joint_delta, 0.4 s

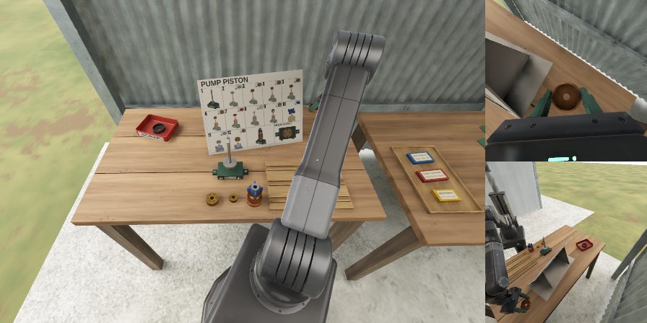R joints -4 66 43 31 60 102, 792 102 915, 19 47 -86, 93 -36 0, 55. Torso joints 508. Base. Head 26 51. Camera -98 34 1544, 56 28 -78, 44 -90 0

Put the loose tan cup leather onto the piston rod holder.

R520377631508531427490 B500500500
